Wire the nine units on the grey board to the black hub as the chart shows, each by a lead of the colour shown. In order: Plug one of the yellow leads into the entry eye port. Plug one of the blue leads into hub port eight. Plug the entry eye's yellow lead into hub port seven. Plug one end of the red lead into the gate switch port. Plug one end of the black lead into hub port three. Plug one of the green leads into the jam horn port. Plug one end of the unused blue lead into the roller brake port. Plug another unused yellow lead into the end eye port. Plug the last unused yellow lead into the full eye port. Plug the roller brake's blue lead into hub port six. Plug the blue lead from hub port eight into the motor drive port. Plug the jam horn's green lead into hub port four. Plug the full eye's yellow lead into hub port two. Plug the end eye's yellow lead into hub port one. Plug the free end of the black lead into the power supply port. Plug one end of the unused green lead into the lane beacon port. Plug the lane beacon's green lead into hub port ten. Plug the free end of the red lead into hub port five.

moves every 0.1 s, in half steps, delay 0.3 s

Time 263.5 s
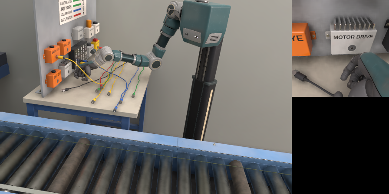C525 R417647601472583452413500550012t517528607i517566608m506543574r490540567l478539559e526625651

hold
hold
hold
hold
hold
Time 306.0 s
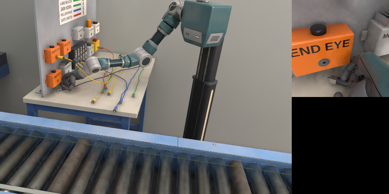C525 R400654580460582459427498568013t517527607i517566608m506543574r490540567l478539559e506615631

hold
hold
hold
hold
hold
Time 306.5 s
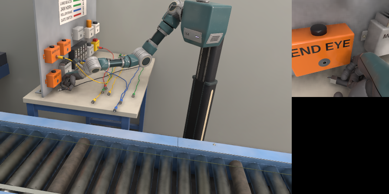C525 R400654580460582459427498568014t517527607i517567608m506543574r490540567l478539559e506615631

hold
hold
Ri497511506
hold
hold
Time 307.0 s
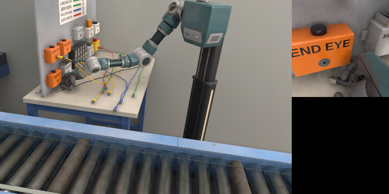C525 R400654580460582459427498568014t517527607i517567608m506543574r490540567l478539559e506615631

hold
hold
Ri497510507
hold
hold
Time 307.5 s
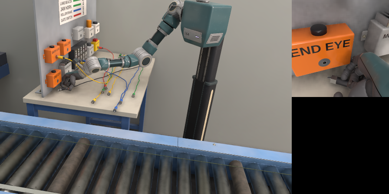C525 R400654580460582459427498568014t517527607i517567608m506543574r490540567l478539559e506615631

Ri497510506
hold
hold
hold
hold
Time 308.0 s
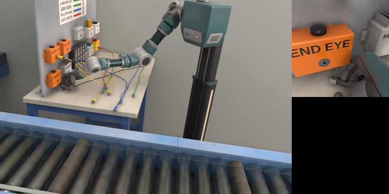C525 R400654580460582459427498568013t517527607i517567608m506543574r490540567l478539559e506615631

hold
hold
hold
hold
hold
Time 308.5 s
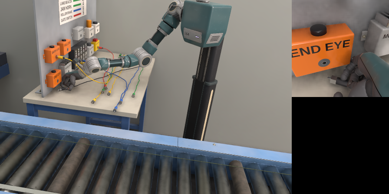C525 R400654580460582459427498568013t517527607i517567608m506543574r490540567l478539559e506615631

hold
hold
hold
hold
hold
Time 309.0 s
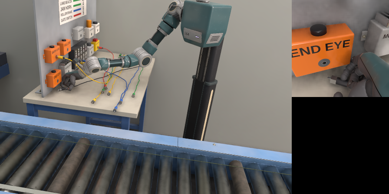C525 R400654580460582459427498568013t517527607i517567608m506543574r490540567l478539559e506615631

hold
hold
hold
hold
hold
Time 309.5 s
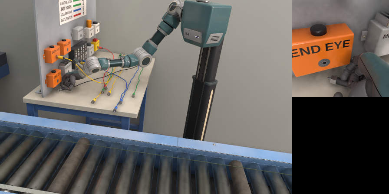C525 R400654580460582459427498568013t517527607i517567608m506543574r490540567l478539559e506615631

hold
hold
hold
hold
hold
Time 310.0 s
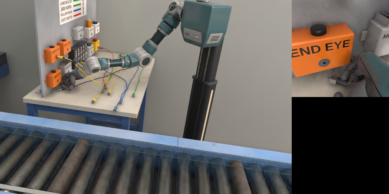C525 R400654580460582459427498568013t517527607i517567608m506543574r490540567l478539559e506615631

hold
hold
hold
hold
hold
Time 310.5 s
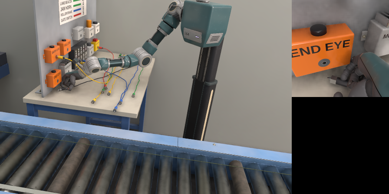C525 R400654580460582459427498568013t517527607i517567608m506543574r490540567l478539559e506615631

hold
hold
hold
hold
hold
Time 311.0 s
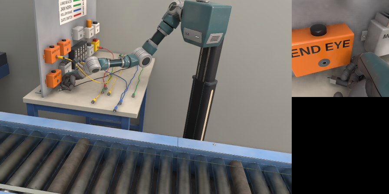C525 R400654580460582459427498568013t517527607i517567608m506543574r490540567l478539559e506615631

hold
Ri497510506
hold
hold
hold
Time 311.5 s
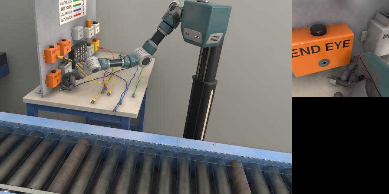C525 R400654580460582459427498568013t517527607i517567608m506543574r490540567l478539559e506615631

hold
hold
hold
hold
hold
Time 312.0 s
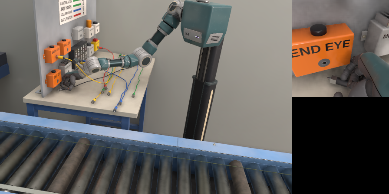C525 R400654580460582459427498568013t517527607i517567608m506543574r490540567l478539559e506615631

hold
hold
hold
hold
hold
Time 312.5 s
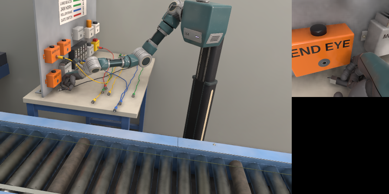C525 R400654580460582459427498568013t517527607i517567608m506543574r490540567l478539559e506615631

hold
hold
hold
hold
hold
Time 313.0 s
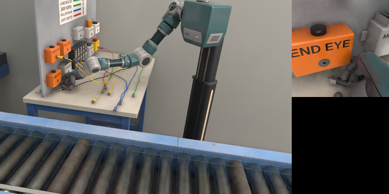C525 R400654580460582459427498568013t517527607i517567608m506543574r490540567l478539559e506615631

hold
hold
hold
hold
hold
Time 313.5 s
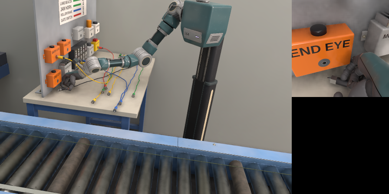C525 R400654580460582459427498568013t517527607i517567608m506543574r490540567l478539559e506615631

hold
hold
hold
hold
hold
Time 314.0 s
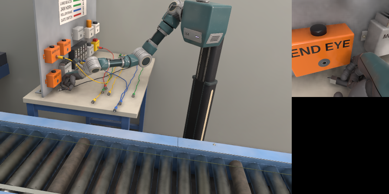C525 R400654580460582459427498568013t517527607i517567608m506543574r490540567l478539559e506615631

hold
hold
hold
hold
hold
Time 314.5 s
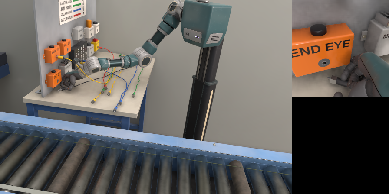C525 R400654580460582459427498568013t517527607i517567608m506543574r490540567l478539559e506615631

hold
hold
hold
hold
hold
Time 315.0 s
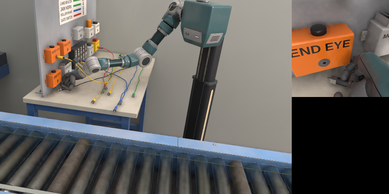C525 R400654580460582459427498568013t517527607i517567608m506543574r490540567l478539559e506615631

hold
hold
hold
hold
hold
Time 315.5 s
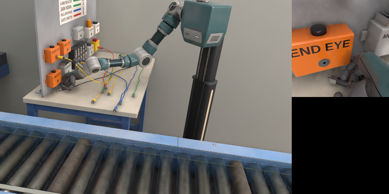C525 R400654580460582459427498568013t517527607i517567608m506543574r490540567l478539559e506615631

hold
hold
hold
Ri497509505
hold
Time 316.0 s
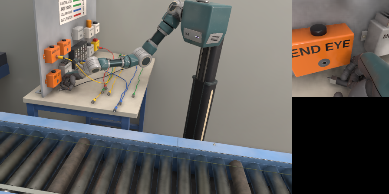C525 R400654580460582459427498568013t517527607i517567608m506543574r490540567l478539559e506615631

hold
hold
Ri497510506
hold
hold
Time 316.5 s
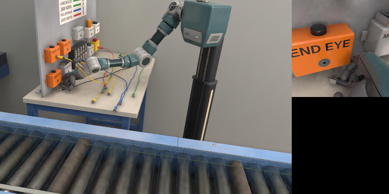C525 R400654580460582459427498568013t517527607i517567607m506543574r490540567l478539559e506615631

hold
hold
hold
hold
R502520501i497510507
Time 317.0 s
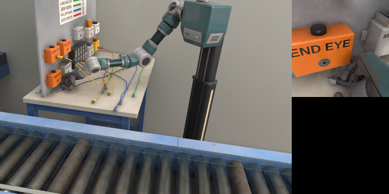C525 R400654580461582459427498568013t517527607i517567607m506543574r490540567l478539559e506615631

R499514502
R502512507
R513514513
R521500516i501495497
R530498523i501493496
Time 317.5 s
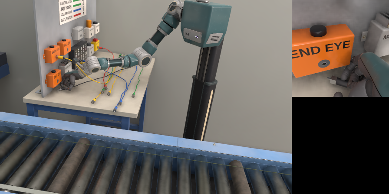C525 R399654581461583460427499568016t517527607i516572612m506543574r490540567l478539559e506615631

R532498527i501492495
R533496530i501496497
R534498531
R534498531i500499499
R537498531e524512538
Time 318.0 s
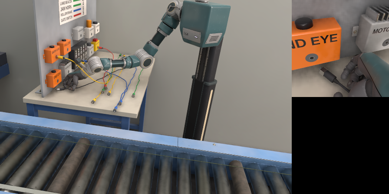C525 R405656586462583459427500568014t517527607i517568609m506543574r490540567l478539559e512619638

R537498531
R531500529
R526500525
R519500517
R514500511
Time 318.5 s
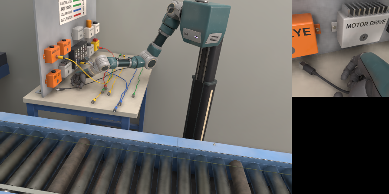C525 R413655594462583459427500568014t517527607i517567608m506543574r490540567l478539559e519623647

R509498504
hold
hold
hold
hold
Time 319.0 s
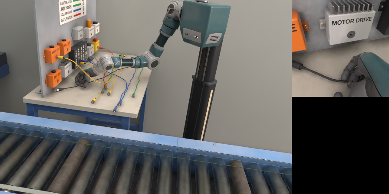C525 R417655598462583459427500568014t517527607i517567608m506543574r490540567l478539559e522623650

hold
hold
hold
hold
hold
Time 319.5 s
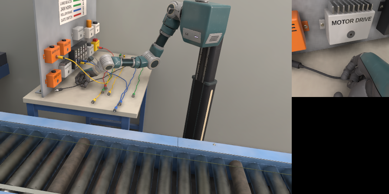C525 R417656598462583459427500568014t517527607i517567608m506543574r490540567l478539559e522623650

hold
hold
hold
hold
hold
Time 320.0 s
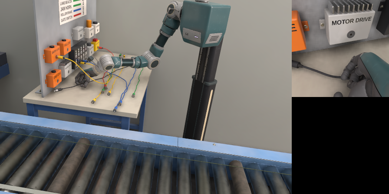C525 R417656598462583459427500568014t517527607i517567608m506543574r490540567l478539559e522623650

hold
hold
hold
hold
hold
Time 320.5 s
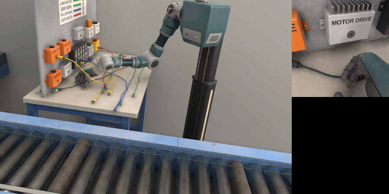C525 R417656598462583459427500568014t517527607i517567608m506543574r490540567l478539559e522623650

hold
hold
hold
hold
hold
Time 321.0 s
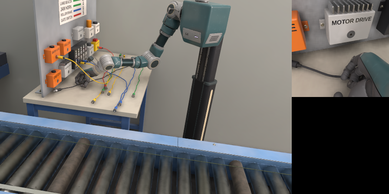C525 R417656598462583459427500568014t517527607i517567608m506543574r490540567l478539559e522623650

hold
hold
hold
hold
hold
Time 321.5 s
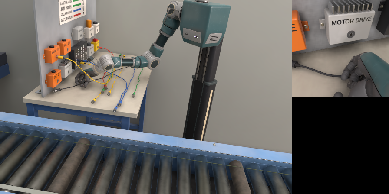C525 R417656598462583459427500568014t517527607i517567608m506543574r490540567l478539559e522623650

hold
hold
hold
hold
hold
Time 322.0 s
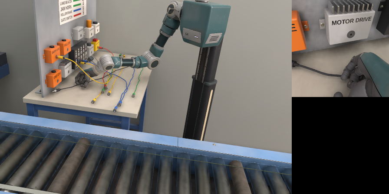C525 R417656598462583459427500568014t517527607i517567608m506543574r490540567l478539559e522623650

hold
hold
hold
hold
hold
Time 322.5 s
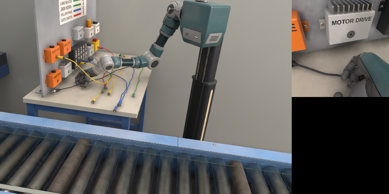C525 R417656598462583459427500568014t517527607i517567608m506543574r490540567l478539559e522623650

hold
hold
hold
hold
hold
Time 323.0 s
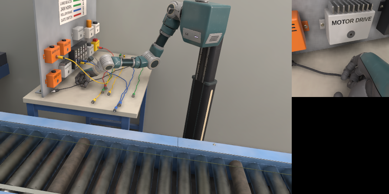C525 R417656598462583459427500568014t517527607i517567608m506543574r490540567l478539559e522623650

hold
hold
hold
hold
hold
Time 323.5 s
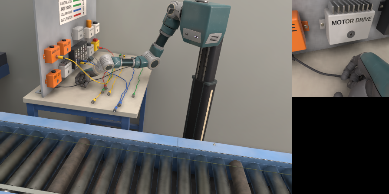C525 R417656598462583459427500568014t517527607i517567608m506543574r490540567l478539559e522623650

hold
hold
hold
hold
hold
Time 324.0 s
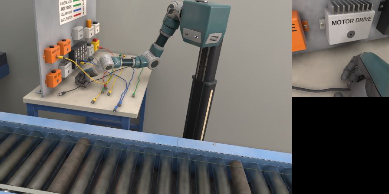C525 R417656598462583459427500568014t517527607i517567608m506543574r490540567l478539559e522623650

hold
hold
hold
hold
hold
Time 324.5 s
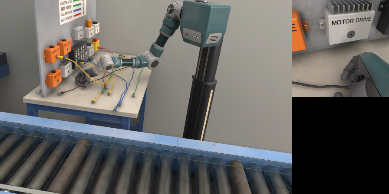C525 R417656598462583459427500568014t517527607i517567608m506543574r490540567l478539559e522623650

hold
hold
hold
hold
R502496501t500499500i500501500
